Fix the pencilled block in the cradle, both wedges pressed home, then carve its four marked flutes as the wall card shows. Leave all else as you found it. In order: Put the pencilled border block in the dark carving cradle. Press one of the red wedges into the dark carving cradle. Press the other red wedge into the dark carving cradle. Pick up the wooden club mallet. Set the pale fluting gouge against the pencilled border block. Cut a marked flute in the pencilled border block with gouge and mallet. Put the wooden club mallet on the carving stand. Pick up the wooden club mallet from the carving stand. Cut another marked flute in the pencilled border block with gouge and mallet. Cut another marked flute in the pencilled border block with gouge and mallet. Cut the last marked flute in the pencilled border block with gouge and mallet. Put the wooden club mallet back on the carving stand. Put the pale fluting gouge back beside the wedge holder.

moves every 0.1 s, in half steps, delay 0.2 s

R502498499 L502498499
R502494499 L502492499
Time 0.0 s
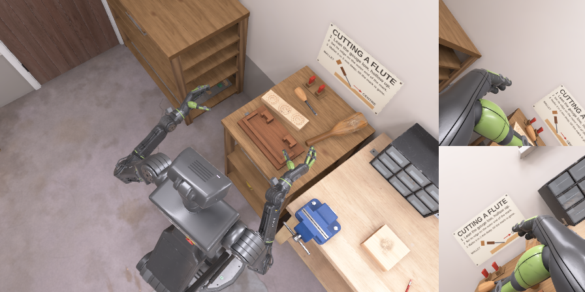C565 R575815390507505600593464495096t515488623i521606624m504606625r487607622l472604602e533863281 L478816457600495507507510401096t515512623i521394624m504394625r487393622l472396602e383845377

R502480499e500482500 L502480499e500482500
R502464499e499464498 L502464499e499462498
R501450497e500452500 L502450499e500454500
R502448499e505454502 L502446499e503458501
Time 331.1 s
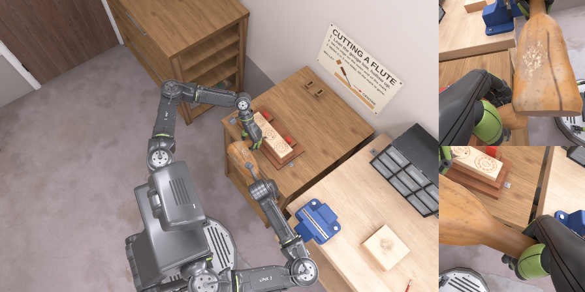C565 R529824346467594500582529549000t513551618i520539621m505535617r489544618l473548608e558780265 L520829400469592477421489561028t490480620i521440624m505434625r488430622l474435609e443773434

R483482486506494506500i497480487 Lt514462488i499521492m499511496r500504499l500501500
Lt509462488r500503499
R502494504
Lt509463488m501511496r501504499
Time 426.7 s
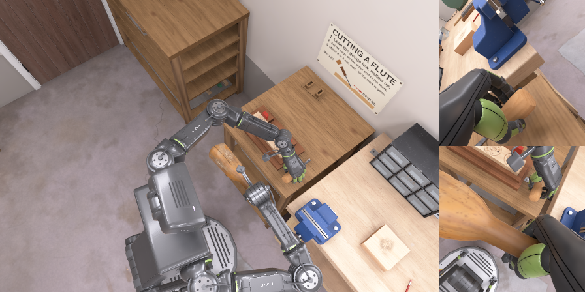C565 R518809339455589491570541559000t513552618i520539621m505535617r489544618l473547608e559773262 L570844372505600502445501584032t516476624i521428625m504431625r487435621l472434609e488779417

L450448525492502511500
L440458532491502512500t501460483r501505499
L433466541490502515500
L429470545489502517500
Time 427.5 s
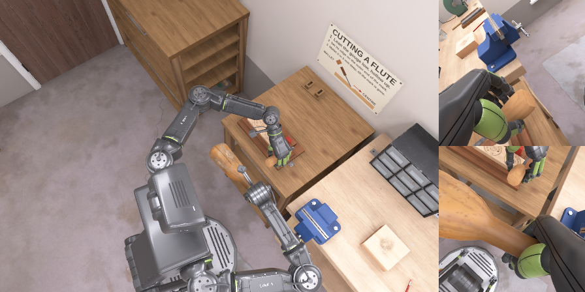C565 R518809339455589491569541559000t513552618i520539621m505535617r489544618l473547608e559774262 L548826384489599490447502584032t515476624i521429625m504430625r487434622l472434609e470772428

L438486549489502517500e467498511
L439486547488502516500
L446494538491502512500
L454504529492502511500
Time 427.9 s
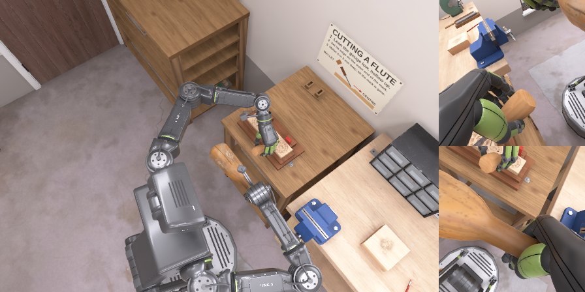C565 R518809339455589491569541559000t513552618i520539621m505535617r489544618l473547608e559773262 L534822396477595481448504585032t515476624i521429625m504431625r487435622l472434609e461771431

L469510519496502509500
L482512509
L488510504499500503500
L492506502
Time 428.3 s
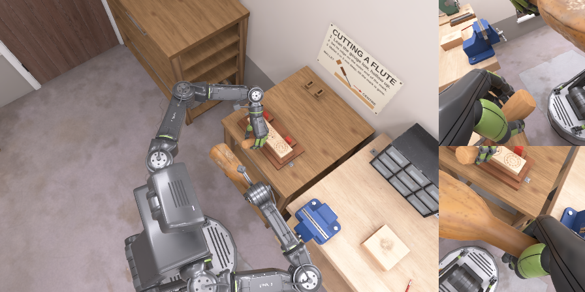C565 R518809339455589491570541559000t513552618i520539621m505535617r489544618l473547608e559773262 L524823403469592476449505586032t515476624i521429625m504431625r487435622l472434609e455773433

hold
hold
hold
hold
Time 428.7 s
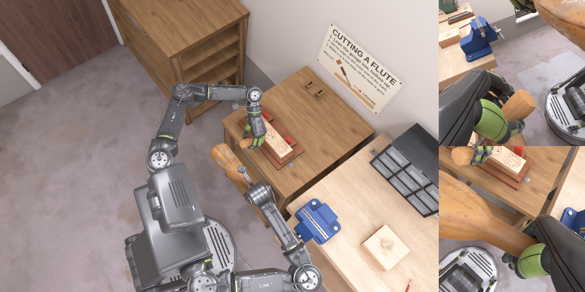C565 R518809339455589491570541559000t513552618i520539621m505535617r489544618l473547608e559773262 L522825404468591475449505586032t515476624i521429625m504431625r487435622l472434609e454773433

hold
R500496500
hold
hold
R499494498
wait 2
L498498496
L499500498503498501500
L499502498503496501500
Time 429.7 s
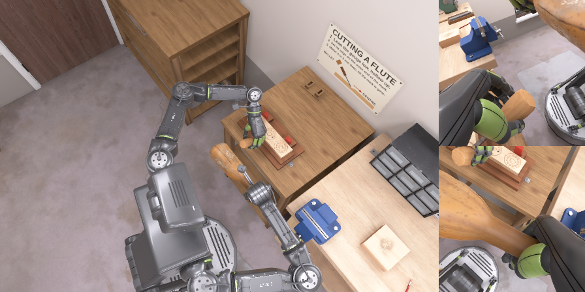C565 R518809339455589491569541559000t513552618i520539621m505535617r489544618l473547608e559774262 L522825404468591475449505586032t515476624i521429625m504431625r487435622l472434609e455773433

L499502498503496501500
L496504497
L498506496
hold
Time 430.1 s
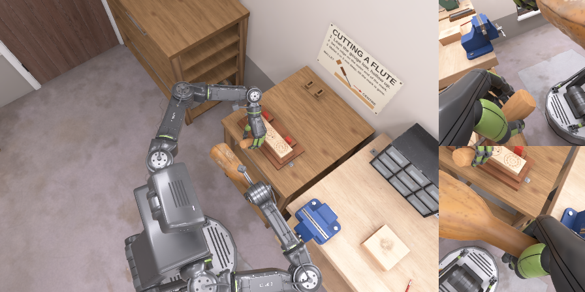C565 R518809339455589491570541559000t513552618i520539621m505535617r489544618l473547608e559774262 L522826404468591476447503585032t515476624i521429625m504431625r487435622l472434609e454773433

hold
hold
R538526520500518496500 L498498496
R578556544493536488500
